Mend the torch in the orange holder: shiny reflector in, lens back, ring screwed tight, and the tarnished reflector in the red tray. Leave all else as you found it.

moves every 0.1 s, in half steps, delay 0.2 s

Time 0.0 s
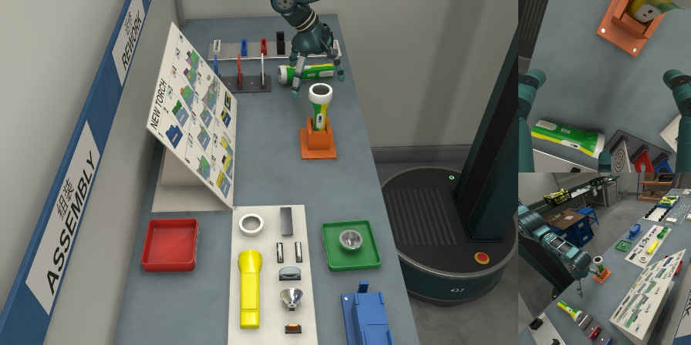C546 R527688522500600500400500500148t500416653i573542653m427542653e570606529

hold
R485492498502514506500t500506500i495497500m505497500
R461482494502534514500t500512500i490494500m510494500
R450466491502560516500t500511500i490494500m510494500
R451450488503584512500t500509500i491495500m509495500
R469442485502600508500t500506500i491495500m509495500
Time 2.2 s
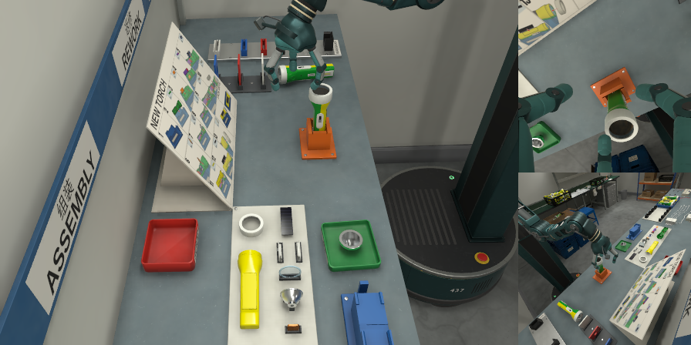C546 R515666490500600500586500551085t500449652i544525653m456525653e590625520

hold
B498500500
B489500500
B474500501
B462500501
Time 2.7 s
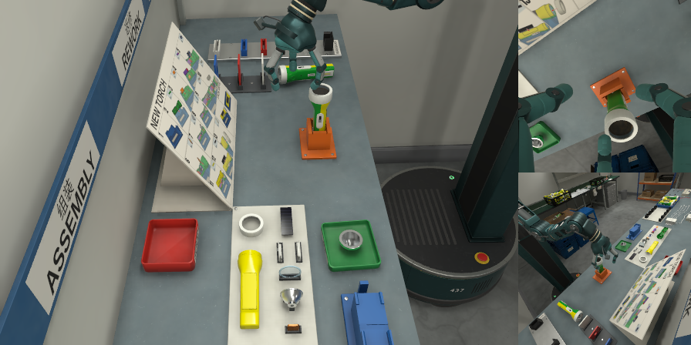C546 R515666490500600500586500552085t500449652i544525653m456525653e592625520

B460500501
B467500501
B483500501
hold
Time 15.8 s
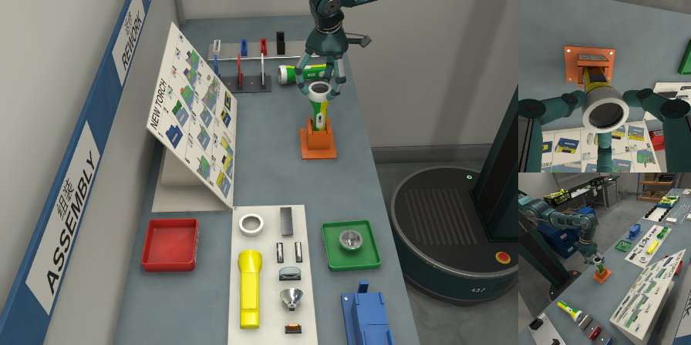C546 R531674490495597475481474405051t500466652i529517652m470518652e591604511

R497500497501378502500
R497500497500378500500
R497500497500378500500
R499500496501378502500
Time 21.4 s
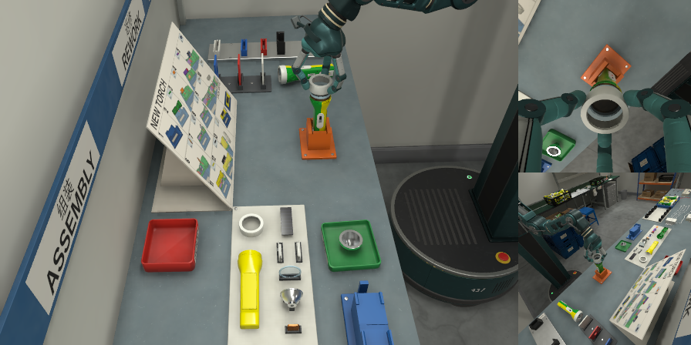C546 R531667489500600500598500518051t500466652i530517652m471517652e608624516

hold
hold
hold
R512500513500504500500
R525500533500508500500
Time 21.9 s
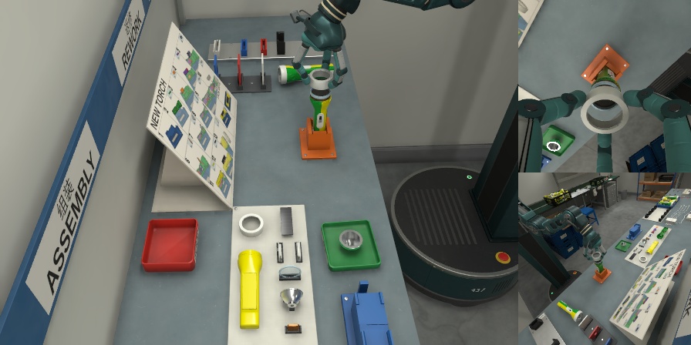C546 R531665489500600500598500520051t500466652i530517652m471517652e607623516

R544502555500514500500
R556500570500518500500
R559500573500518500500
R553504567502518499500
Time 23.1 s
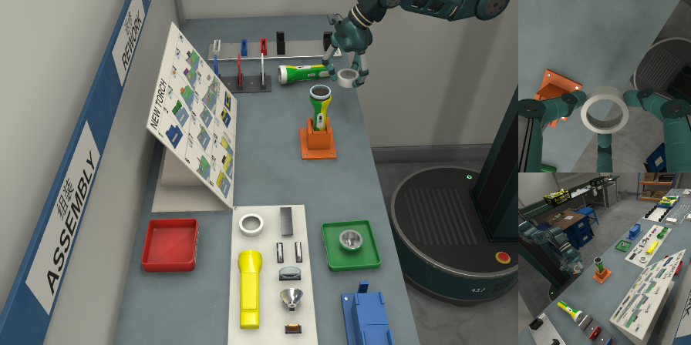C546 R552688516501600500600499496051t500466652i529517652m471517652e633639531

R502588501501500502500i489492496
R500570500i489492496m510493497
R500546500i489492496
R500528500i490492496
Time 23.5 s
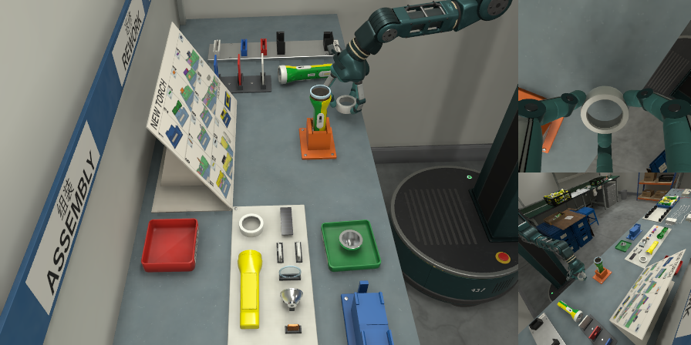C546 R553709516501600500600499495051t500466652i529517652m471517652e633639531

R500512500i490492496m510493497
Ri490492496m510493497
Ri489492496m510493497
Ri489492496m510493497
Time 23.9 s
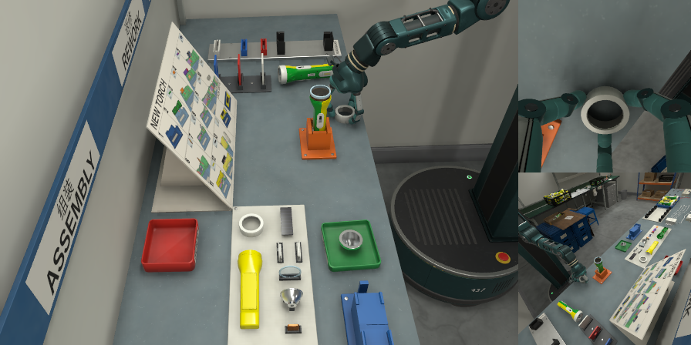C546 R552714516500600500600500495051t500466652i530517652m471517652e632639530

Rt500507498i492494498m508495498
Rt500502499i497498499m503498499
Rt500499500i501500500m499500500
Rt500499500i501501500m499501500
R500500500t500498500i501501500m498501500
R500486500t500498500i502501500m498501500
R500466500t500494500i505503500m495503500
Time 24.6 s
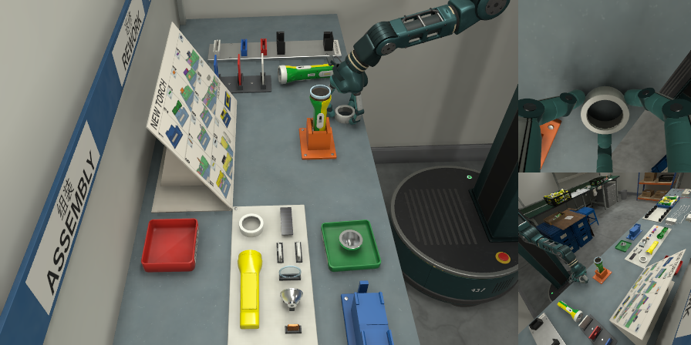C546 R552714516500600500600500495055t500464652i531518652m469518652e632639530

R500440500t500493500i506503500m494503500
R500420500t500495500
R497406497
R497400495
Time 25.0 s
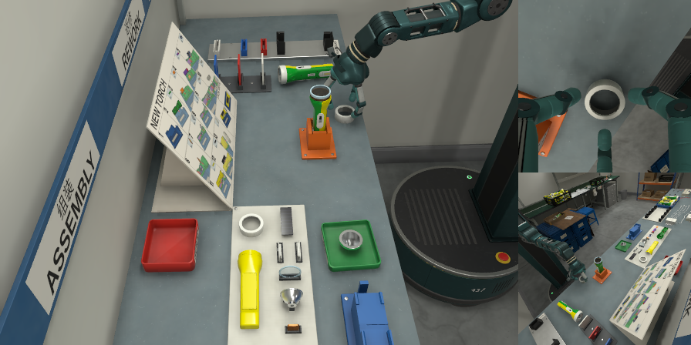C546 R552703516500600500600500495068t500457652i536521652m464521652e634639531

R491398490
R488402487502498499500
R482406478500496500500
R478418471499494498500
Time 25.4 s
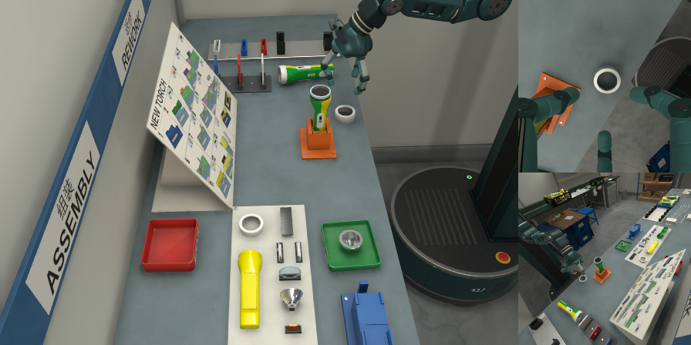C546 R551682514499600500600501496069t500457652i537522652m463521652e631638530

R470442465499494498500
R466466457499492498500
R457486447500490500500
R448496437500488500500
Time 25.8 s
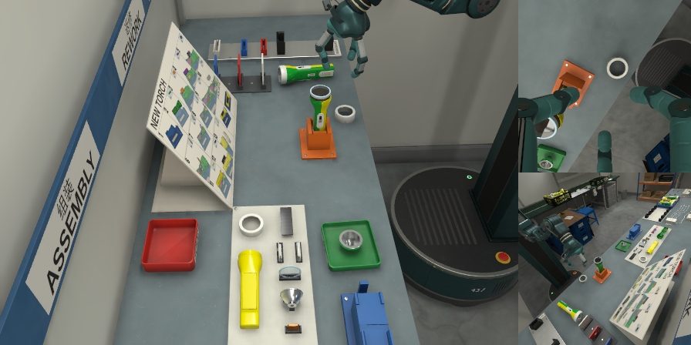C546 R545669507500600500600500500069t500457652i537522652m463521652e622634525

R445500432500488500500
R447498433500490500500
R459500449501492502500
R475500467499494502500
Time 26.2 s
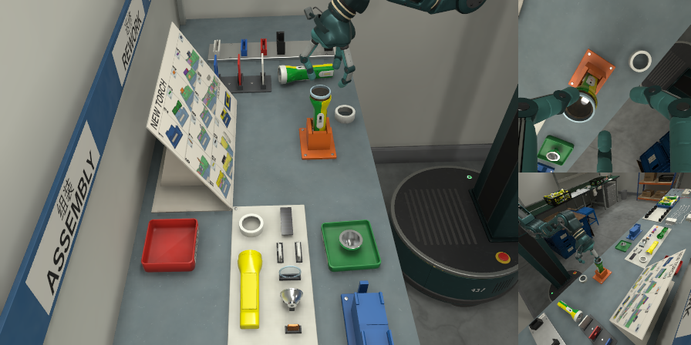C546 R534668493501600500600499509069t500457652i537522652m463521652e611626518

R488500487
R497498497
hold
hold
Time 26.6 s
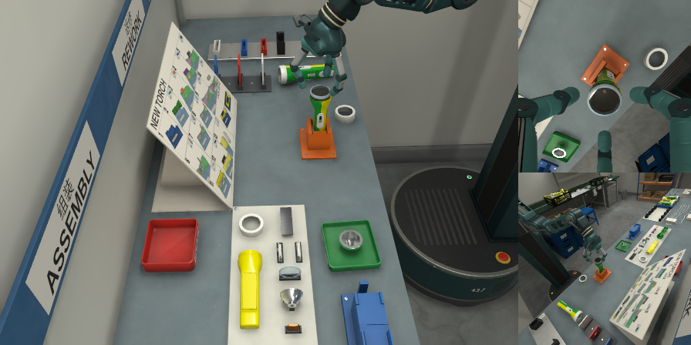C546 R531668489500600500599500511069t500457652i537522652m463521652e608623516

R500510500t500503500i498499500m502499500
R500520500t500505500i496498500m504498500
R500524500
R500522500t500505500i496497500m504498500
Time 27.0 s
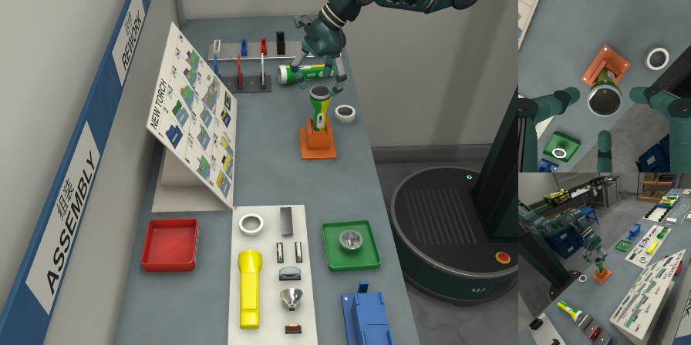C546 R531670489500600500599500511065t500460652i536521652m464521652e608624516

R500516500t500505500i496497500m504498500
R501510502t500505500i496497500m504498500
Rt500505500i496497500m504498500
R500502500t500505500i496498500m504498500
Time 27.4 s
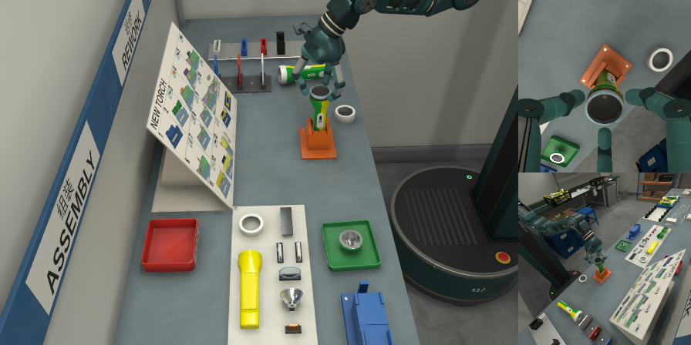C546 R531674489500600500599500511054t500466652i531518652m469518652e609624516

Rt500505500i496498500m504498500
R500500500t500505500i496497500m504498500
Rt500502499i496498499m503498499
R500498500t500504498i494497498m506497498
R500488500
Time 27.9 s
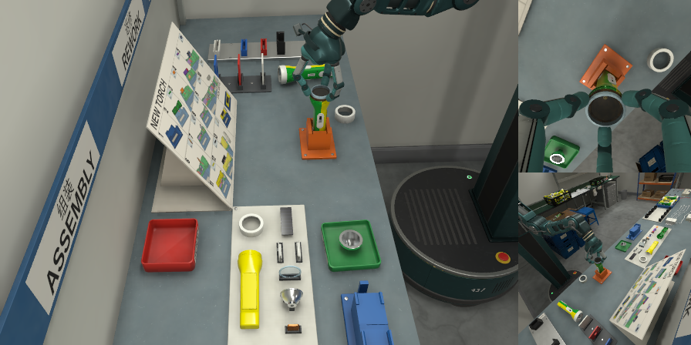C546 R531674489500600500599500511046t500470653i528516653m472516653e609624516

R500476500
R500470500
R500474500
R500482500
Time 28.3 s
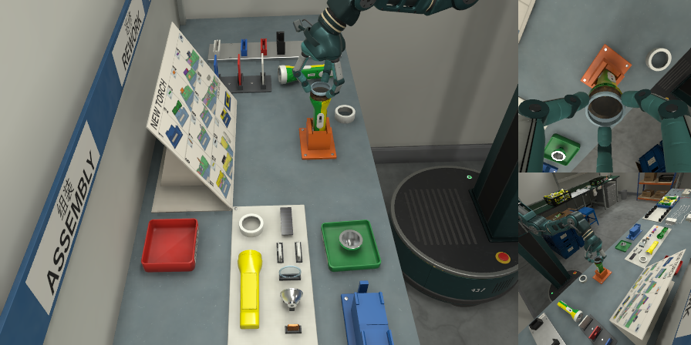C546 R531670489500600500599500511046t500470652i527516653m472516652e608624516

hold
hold
hold
R505500517500504500500
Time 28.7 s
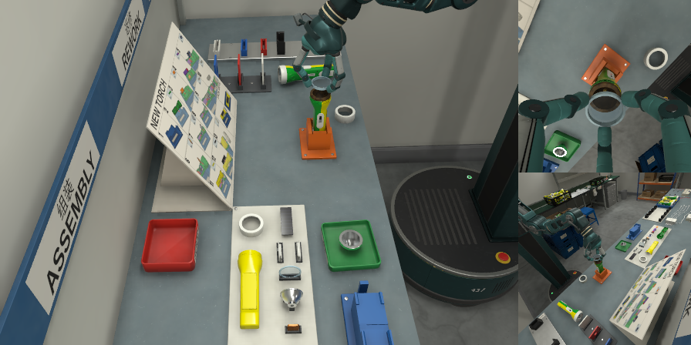C546 R531668489500600500599500511046t500470652i527516653m472516652e608624516

R508500537500508500500
R515500564500512500500
R520500584500518500500
R524500597499522498500
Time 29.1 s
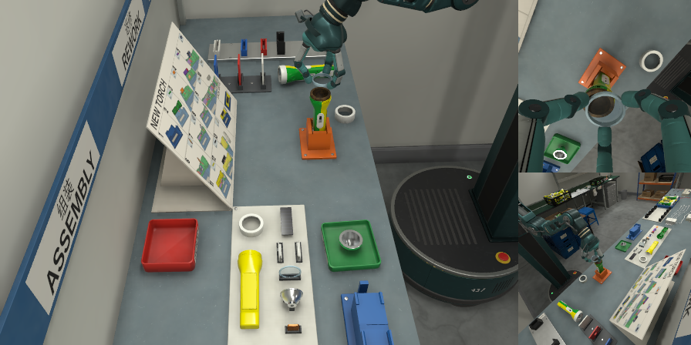C546 R532668496500600500600500506046t500470652i527516653m472516652e610626519

R525500603501522498500
R524500605502522499500
R525502601502522499500
R522502589500520500500
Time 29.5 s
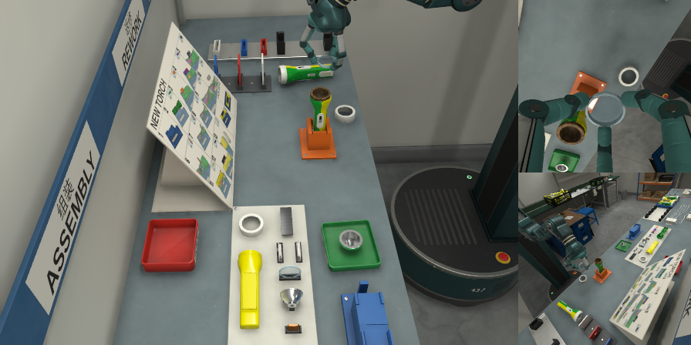C546 R537667518500600500600500490046t500470652i527516653m472516652e616631528

R518506576500516500500
R515524562502514499500
R511548551502512499500
R508572539500508500500
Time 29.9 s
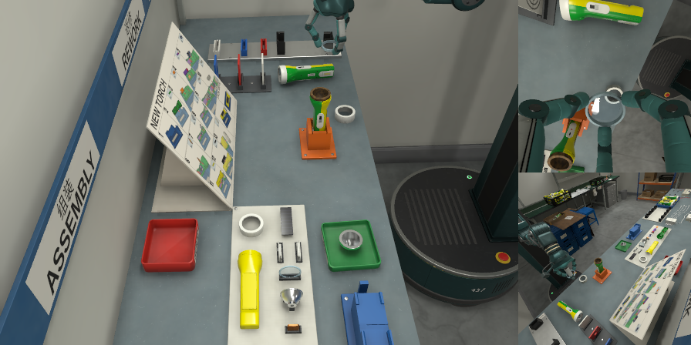C546 R541670534500600500597500477046t500470652i527516653m472516652e621634534

R508592531500506500500
R506604521500506500500
R504606515
R502604508
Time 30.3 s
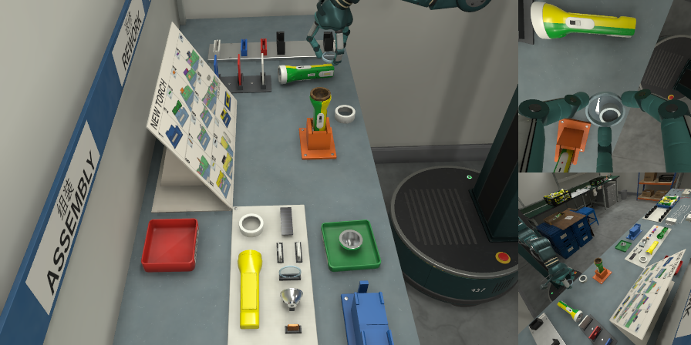C546 R543688541501600500596499472046t500470652i527516653m472516652e625637537

R501600504
R501582502
R501564502
R500542500
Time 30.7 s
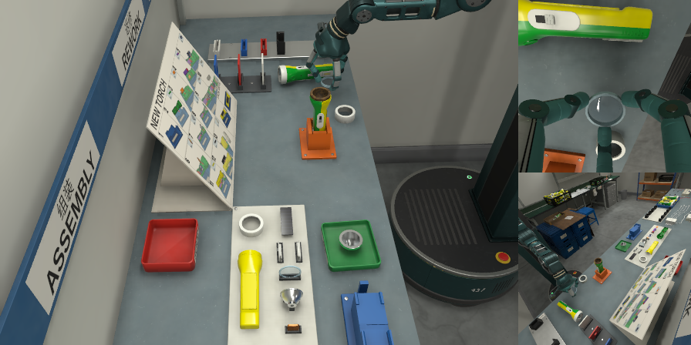C546 R543709543501600499596499472046t500470652i527516653m472516652e624636537

R502526499
R500510500
hold
hold
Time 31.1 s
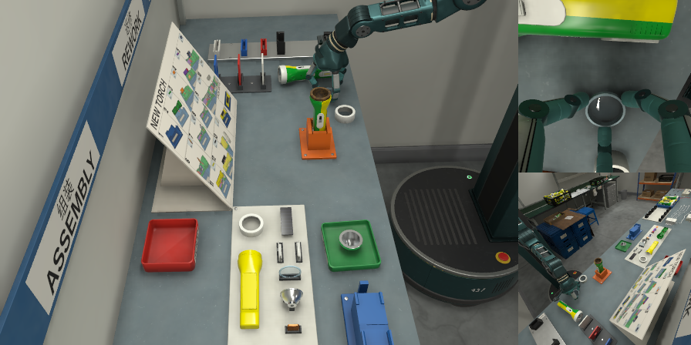C546 R543715543500600500596500472046t500470652i527516652m472516652e622635537

Rt500502499i497498499m502498499
Rt500501500i499500500m501500500
Rt500499500i501501500m499500500
R500500500t500498500i502501500m498501500
R500484500t500498500i502501500m498501500
R500462500t500497500i503502500m497502500
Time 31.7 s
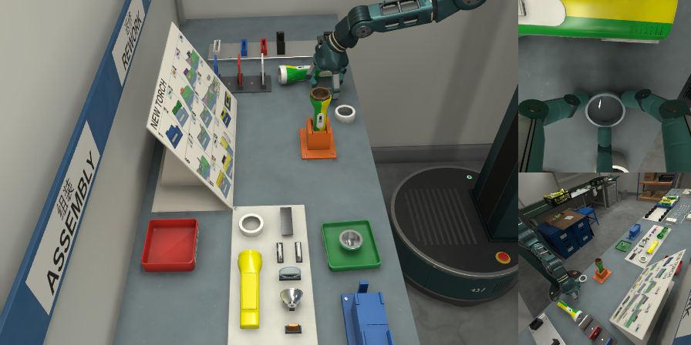C546 R543715543500600500596500472048t500469652i528516652m472516652e622635537

R499434498t500491500i507504500m493504500
R499412496t500490500i508504500m493504500
R498396494
R497392490
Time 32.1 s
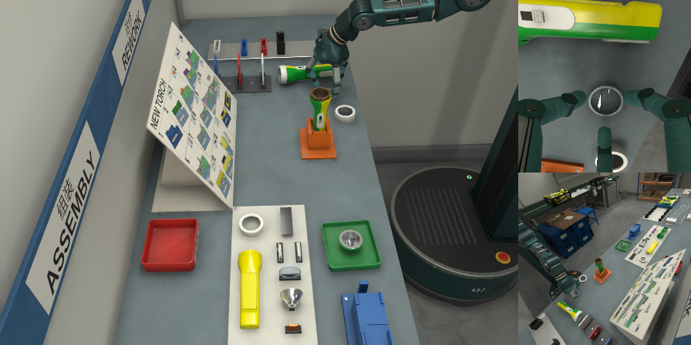C546 R543705543500600500596500472060t500462652i533519652m467519653e626637537

R495394483501496498500
R493396475502494499500
R491412465500492500500
R488432456499490498500
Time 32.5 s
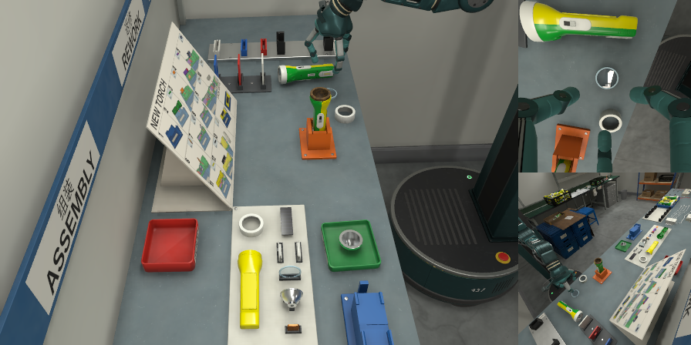C546 R543682540500600500596500473069t500457652i537522652m463521653e624636536

R485460442499488498500
R481482430500484500500
R479496414500482500500
R476500401500478500500
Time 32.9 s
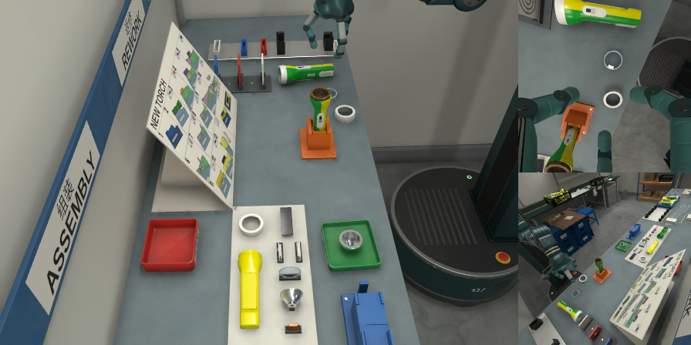C546 R540670529500600500598500481069t500457652i537522652m463521653e619633532

R474500393500476500500
R476500393498476499500
R477500397498478501500
R477500407498480501500
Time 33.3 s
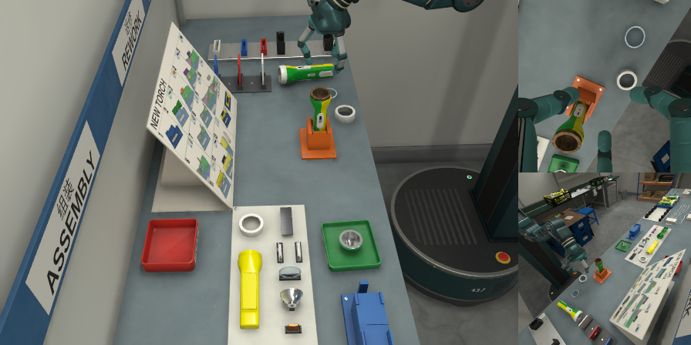C546 R535670508500600501600500497069t500457652i537522652m463521653e613629523

R483500430500486500500
R490500453498490501500
R496500478
R498498494
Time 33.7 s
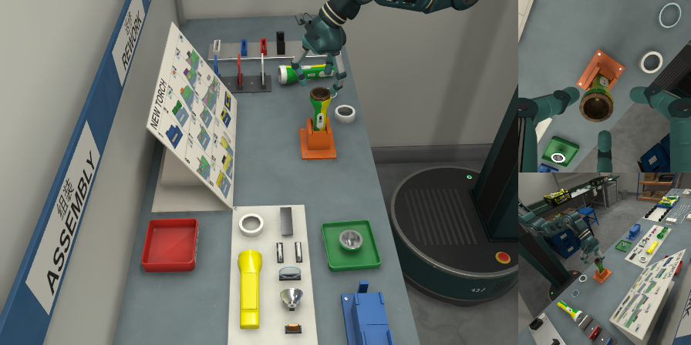C546 R531670491501600501600499510069t500457652i537522652m463521653e608624516

hold
hold
R501512502t500503500i498499500m502499500
R501522502t500505500i496498500m504497500
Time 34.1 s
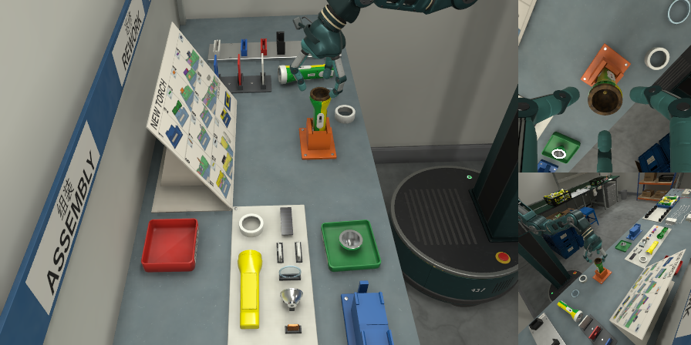C546 R531670489500600500599500511069t500457652i537522652m463521653e608624516

R501526502t500505500
R500524500t500505500i496498500m504497500
R500520500t500505500i496498500m504497500
R500512500t500505500i496498500m505497500
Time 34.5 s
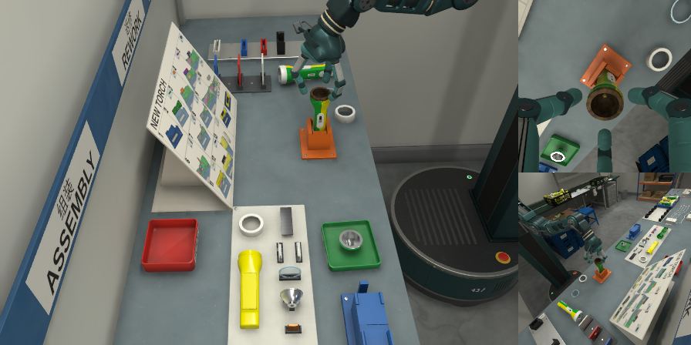C546 R531674489500600500599500511061t500462652i534520652m466519653e609624516

Rt500505500i496498500m504497500
Rt500505500i496498500m504497500
Rt500505500i496498500m504497500
Rt500502500i496498500m501500500
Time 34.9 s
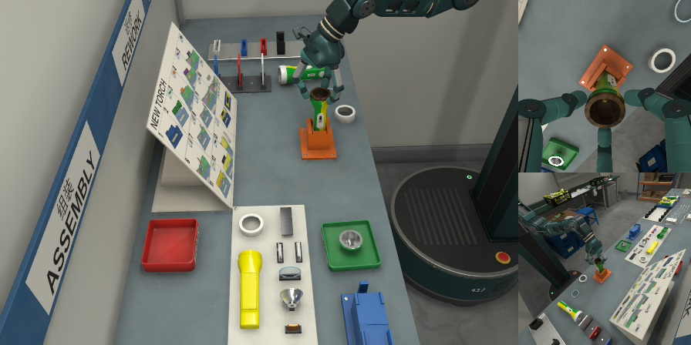C546 R531676489500600500599500511049t500468652i530517652m472516653e609624516

Rt500502499i496498499m504498499
Rt500505498i493496497m508495497
R500490500t500506498
R502478499
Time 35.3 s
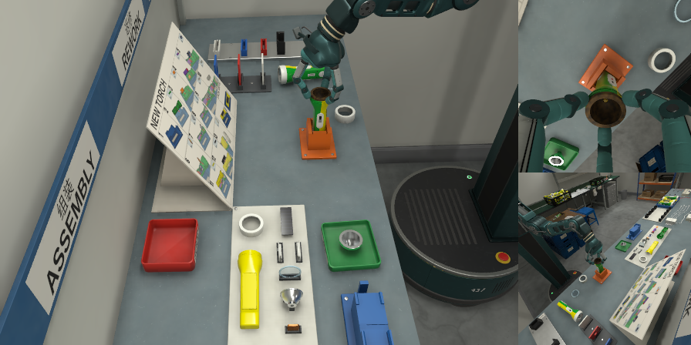C546 R531676489500600500599500511046t500470652i528516652m473516653e609624516

R500464500
R500458500
R500462500
R500472500
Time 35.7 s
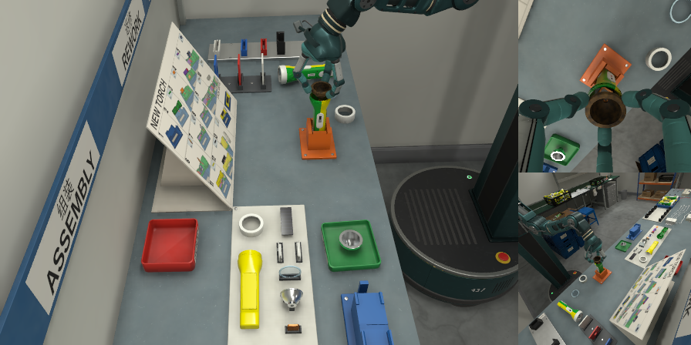C546 R531669489500600500599500511045t500470652i528516652m473515652e608624516

R500486500
hold
R500500500
hold
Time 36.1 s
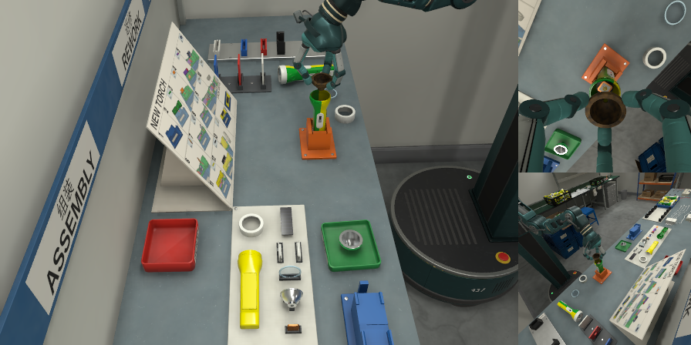C546 R531666489500600500599500511045t500470652i528516652m473515652e608623516

hold
B505500503
B514500509
B525500517
B534501524
R491506498 B543501529
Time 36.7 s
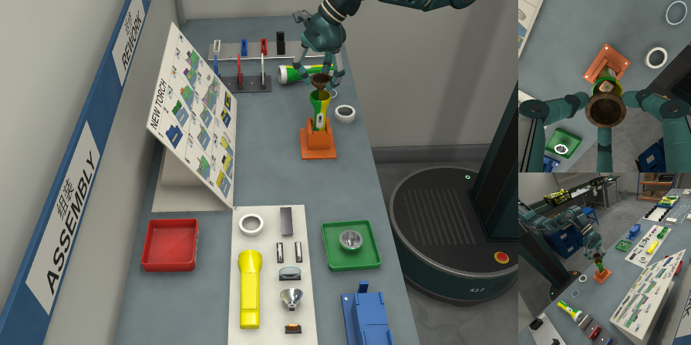C546 R529665487500600500599500513045t500470652i528516652m473515652e603623514

R495504497502498499500 B551502533
B558502537
B563502541
B567503543
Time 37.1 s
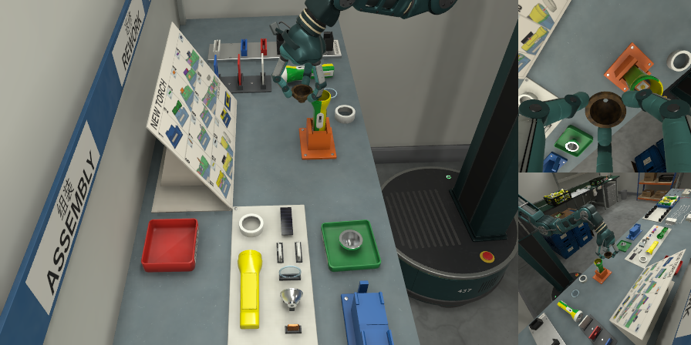C546 R514666472500600500597500523045t500470652i528516652m473515652e585623506

B569503546
B571503546
B570503544
B567503544
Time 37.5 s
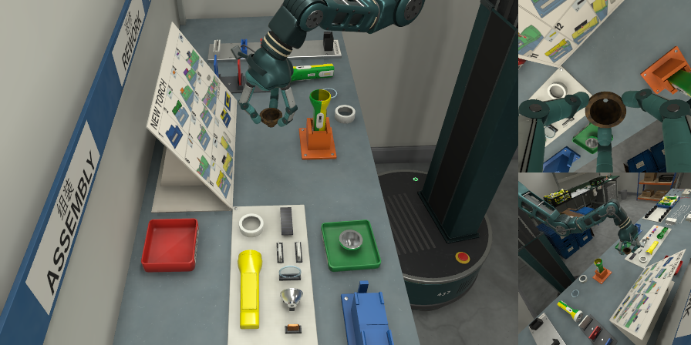C546 R495666450500600500594500535045t500470652i528516652m473515652e560623492

B563503541
B558502538
B551502533
B544502529
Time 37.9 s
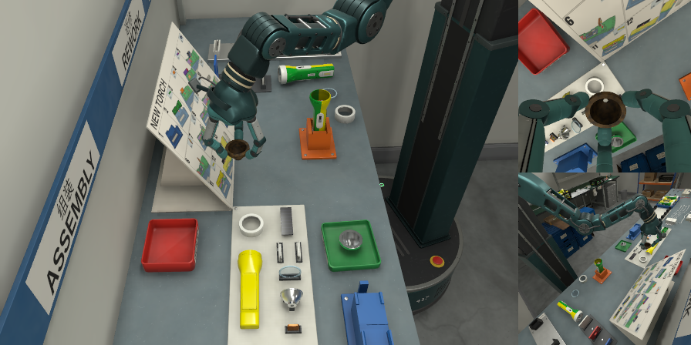C546 R480666425500600500588500547045t500470652i528516652m473515652e540623476

B536501523
B526501515
R501498504 B516501509
R503496505
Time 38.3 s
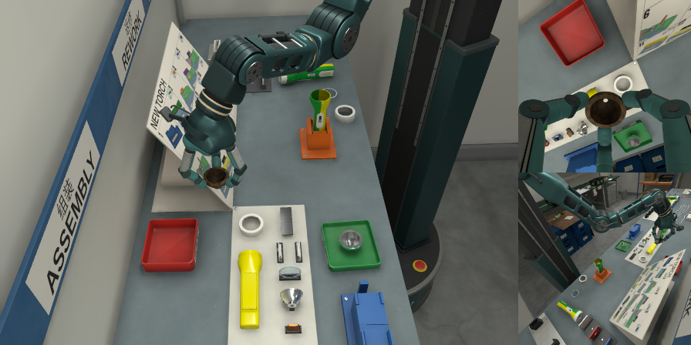C546 R471666408500600501584500554045t500470652i528516652m473515652e529623465

R505496505498502501500
R505496503i495496498m506495497
Ri495496498
Ri495495499m506495498
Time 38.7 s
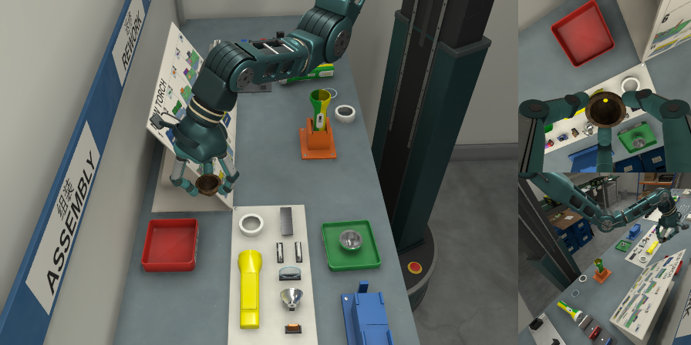C546 R470666407500600500584500554045t500470652i528516652m473515652e528623464

Ri494495498m506496498
Ri494495498m506496498
Ri494495498m506495498
Ri495495498m506495498
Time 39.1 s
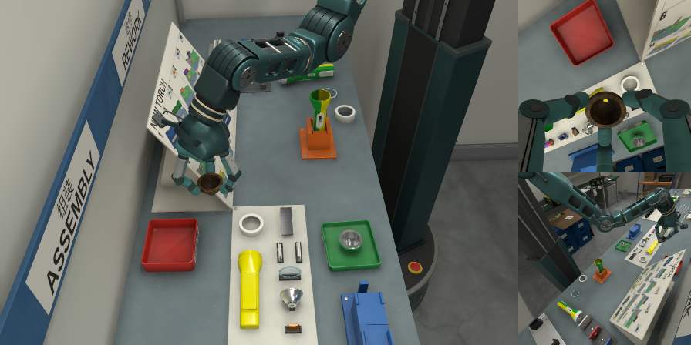C546 R470666406500600500584500554045t500470652i528516652m473515652e528623464

Ri495495498m506495498
Ri495495498m506495498 B500500500
R500504500i495495498m506495498
R500514500i495495498m506495498e500514500
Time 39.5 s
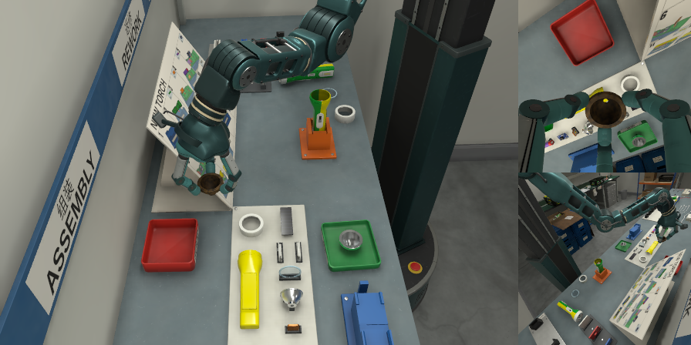C546 R471666406500600500584500554045t500470652i528516652m474515652e528623464

R500528500i495495498m506495498e500530500
R500542500i495495498m506495498e500542500
R500550500i495495498m506495498e500544500
R500552500i495495498m506495498e501544502
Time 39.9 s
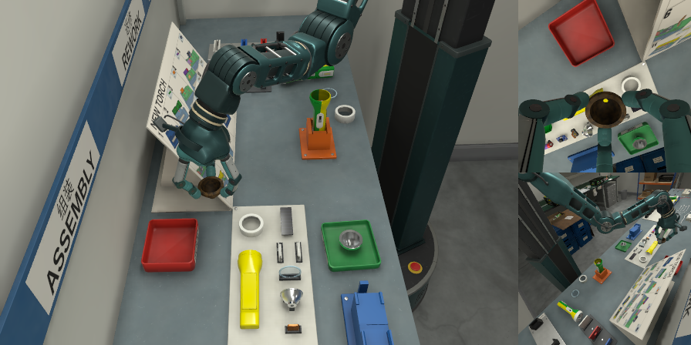C546 R471670406500600500584500554045t500470652i528516652m474515652e528629464

R500546500i495495498m506495498e500542500
R500544500i495495498m506495498e500542500
R500542500i495495498m506495498e500542500
R500540500i495495498m506495498e500542500
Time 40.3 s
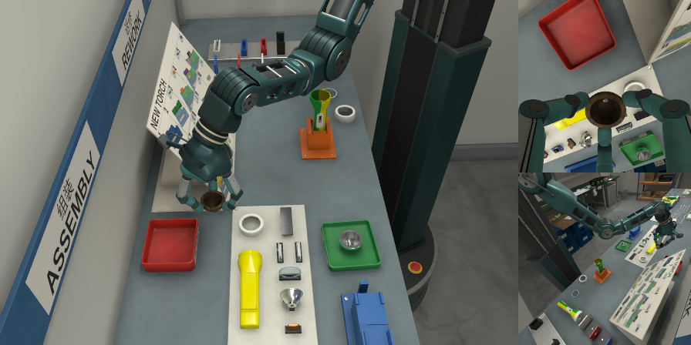C546 R471681406500600500584500554045t500470652i528516652m473515652e528638465

R500538500i495495498m506495498e500542500
R500540500i495495498m506495498e500542500
R500542500i495495498m505495498e500542500
R500542500i495495498m505495498e500542500
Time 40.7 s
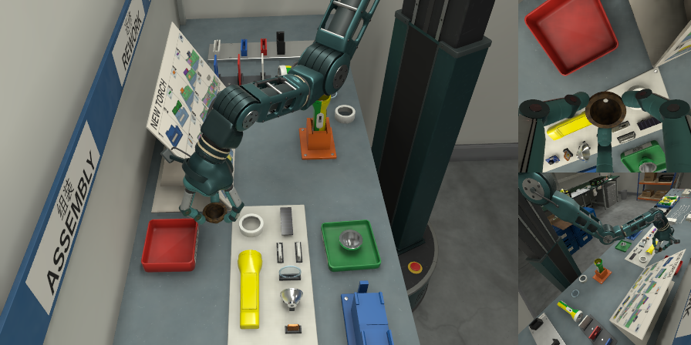C546 R471689406500600500584500554045t500470652i528516652m473515652e528647465

R500536500t500506498i495495498m505495498e500542500
R500526500i495495498m505495498e498538499
R500512500i495495498m505495498e498522499
Ri495495498m505495498
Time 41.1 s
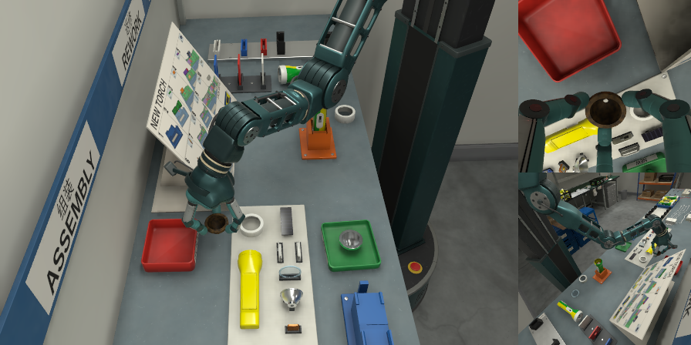C546 R471698406500600500584500554045t500470652i528516652m473515652e528656464

Ri495495498m505495498
Ri495495498m505495498
Ri495495498m505495498
R498502501i495495498m505495498
